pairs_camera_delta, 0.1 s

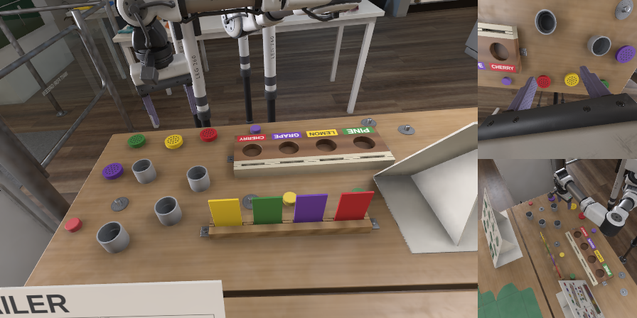R -148 -106 589, 10 71 69, -94 29 -17, 77. Base. Camera 478, -9 -72 -68

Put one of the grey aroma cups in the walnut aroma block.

position x=-43 y=+37 z=+11 rotation rx=-0.4 ry=+0.9 rz=+0.9 grip=-6 | base forward=+0 left=+0 turn_left=+0.0
